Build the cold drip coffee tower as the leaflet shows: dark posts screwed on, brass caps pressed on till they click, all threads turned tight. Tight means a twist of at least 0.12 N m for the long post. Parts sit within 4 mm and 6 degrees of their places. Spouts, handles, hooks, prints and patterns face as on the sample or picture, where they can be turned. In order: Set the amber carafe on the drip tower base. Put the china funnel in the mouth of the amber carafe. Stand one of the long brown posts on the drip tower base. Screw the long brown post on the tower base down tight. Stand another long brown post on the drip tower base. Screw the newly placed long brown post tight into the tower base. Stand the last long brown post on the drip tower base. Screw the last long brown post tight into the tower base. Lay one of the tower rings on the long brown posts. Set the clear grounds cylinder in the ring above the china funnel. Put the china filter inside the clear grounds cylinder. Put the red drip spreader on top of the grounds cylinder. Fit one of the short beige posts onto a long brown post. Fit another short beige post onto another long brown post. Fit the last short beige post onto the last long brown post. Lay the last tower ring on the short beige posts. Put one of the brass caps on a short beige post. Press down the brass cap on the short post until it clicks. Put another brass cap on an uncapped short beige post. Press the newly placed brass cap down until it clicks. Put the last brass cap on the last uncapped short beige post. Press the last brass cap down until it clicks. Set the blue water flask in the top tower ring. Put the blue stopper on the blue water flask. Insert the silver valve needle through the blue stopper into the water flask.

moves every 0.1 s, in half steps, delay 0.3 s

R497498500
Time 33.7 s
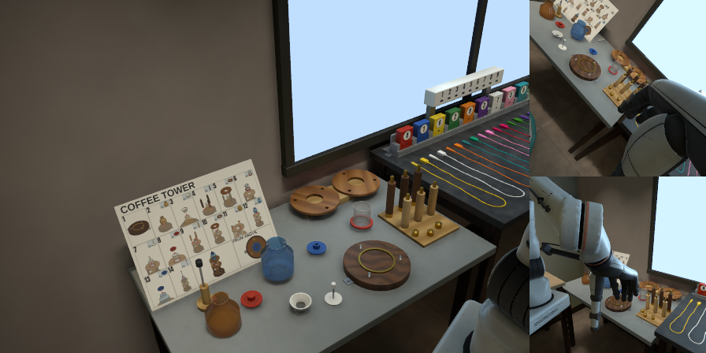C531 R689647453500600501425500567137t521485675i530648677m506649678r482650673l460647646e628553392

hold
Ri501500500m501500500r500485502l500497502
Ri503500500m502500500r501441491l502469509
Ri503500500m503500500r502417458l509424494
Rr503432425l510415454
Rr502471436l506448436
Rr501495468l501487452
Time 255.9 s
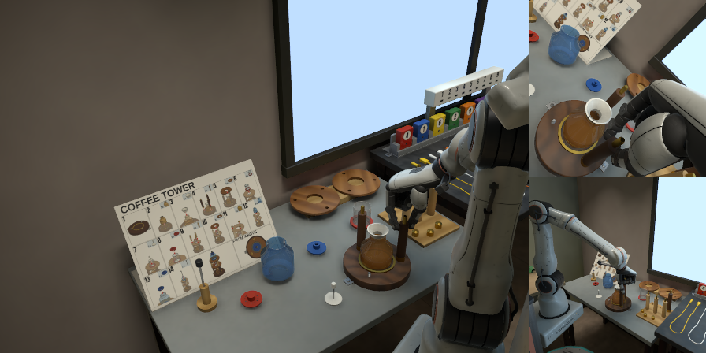C531 R583692500499600500426499567000t508551676i535579679m509563599r486559588l469558580e584576398

Rt515510497i495486494
Rt515510497
Rt509493501i497502500
Rt508490502i499506501
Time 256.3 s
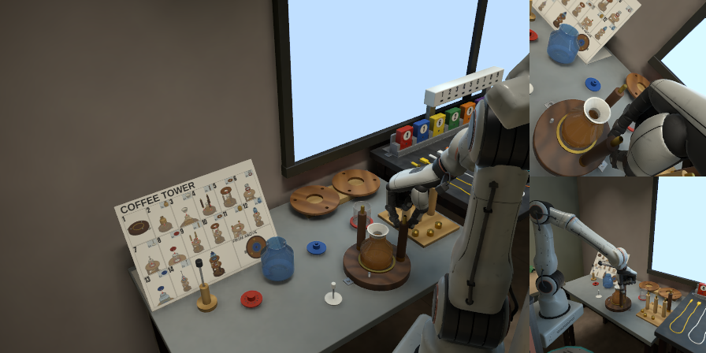C531 R584692501499600500426499567000t512551675i527581678m509563599r486559588l469558580e585576398

Rt507489502i500507501
Rt501495500i502504500
Rt493499500i508501500
Rt486504500i513496500
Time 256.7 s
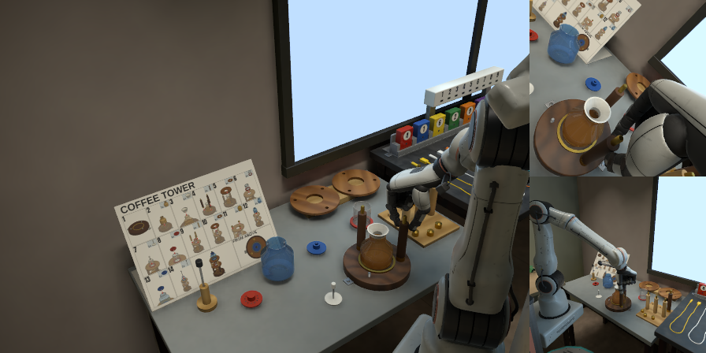C531 R584692500499600500426499567011t519542677i522584678m509563599r486559588l469558580e585576398

R500500500t485509500i514493500
Rt491510499i509492499
Rt500511499i500490498
Rt509513499i494486496
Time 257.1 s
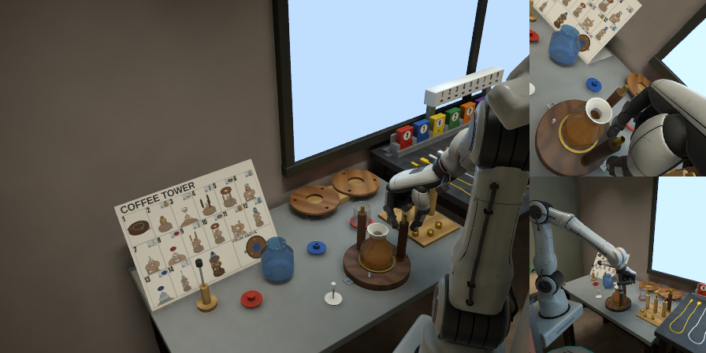C531 R583692500499600500426499567011t509541677i534584679m509563599r486559588l469558580e584576398

Rt512513499i492484495
Rt512507500i493488496
Rt513507499
Ri494488495
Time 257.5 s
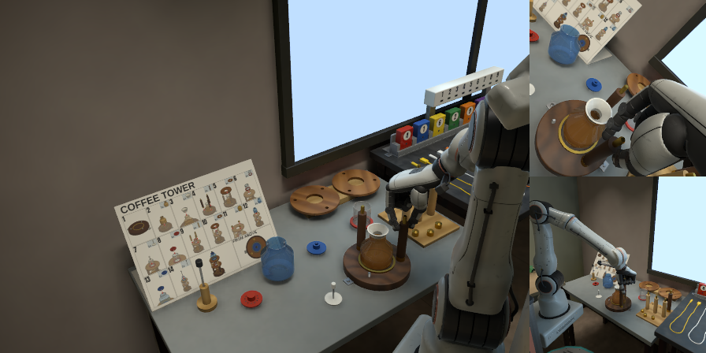C531 R583692500499600500426499567000t506553676i538577678m509563599r486559588l469558580e584576398

Rt514508498i493488494
Rt515508497i493487494
Rt515509497i493487494
Rt516509496i495486494
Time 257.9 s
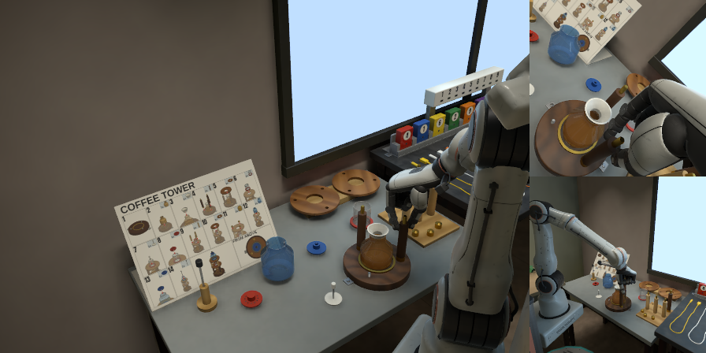C531 R583692500499600500426499567000t508552676i535579679m509563599r486559588l469558580e584576398

Ri496486495
hold
Rt508491502i498504500
Rt507488502i499507500
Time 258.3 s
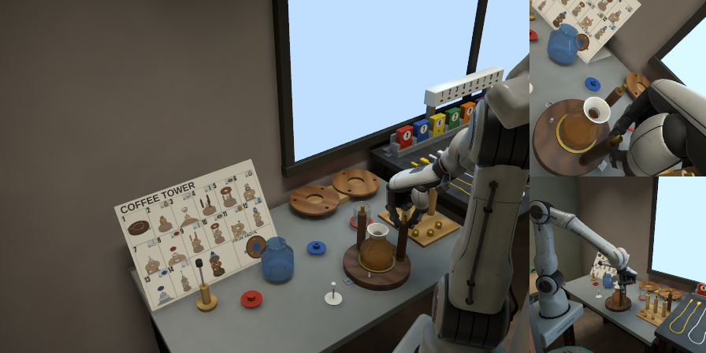C531 R584693501499600500426499567000t512551675i525580678m509563599r486559588l469558580e585576398

Rt506489502i500507500
Rt497497500i506503500
Rt489502500i512499500
Rt485507500i515494500
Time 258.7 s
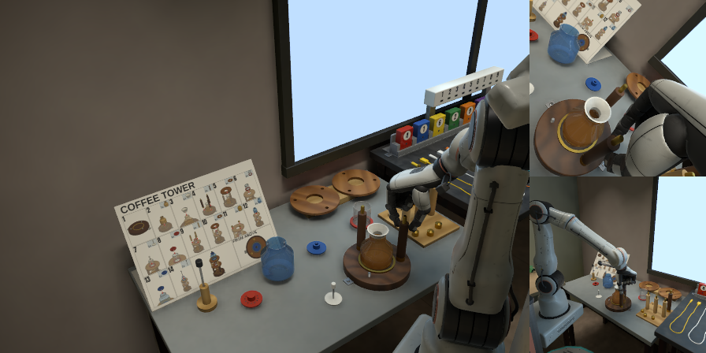C531 R584692500499600500426499567012t519541676i522585678m509563599r486559588l469558580e585576398

Rt487508500i511492500
Rt496510500i503491499
Rt506512499i496488497
Rt512514498i492485495
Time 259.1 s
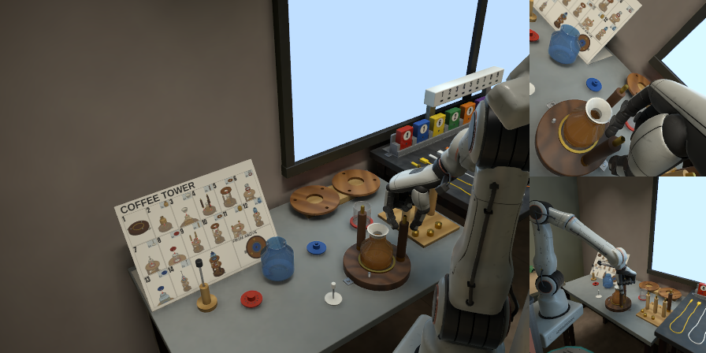C531 R583692500499600500426499567008t506544676i537583678m509563599r486559588l469558580e584576398

Rt513507499i493487496
Ri494488496
Rt513507499i494488495
Rt514508498i494488494
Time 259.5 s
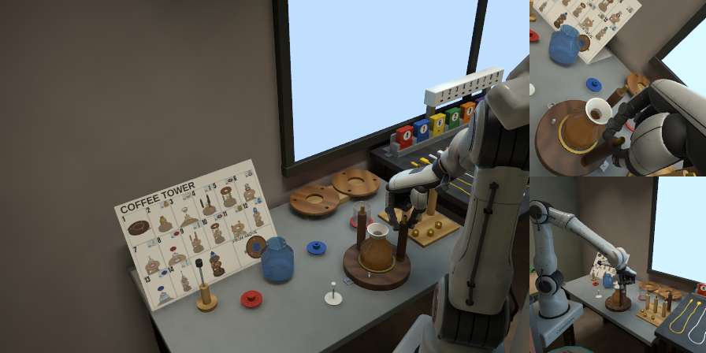C531 R583692500499600500426499567000t506553676i537578678m509563599r486559588l469558580e584576398

Rt514508497i493487494
Rt515508497i493487494
Rt516509497i494486494
Rt516510497i496486494
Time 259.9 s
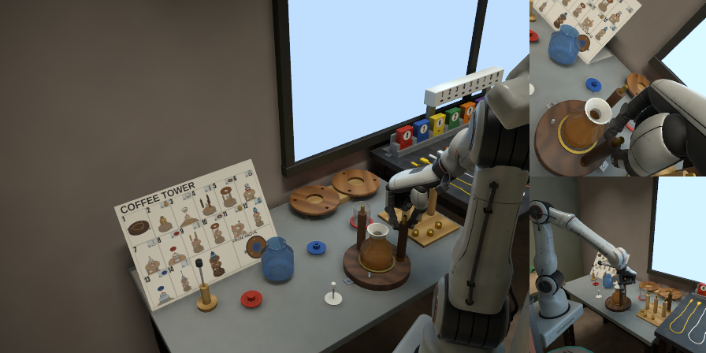C531 R583692500498600500426499567000t508552676i534580678m509563599r486559588l469558580e585576398

Ri498486495
Rt509492502i497503501
Rt508489502i499506501
Rt507489501i500507500
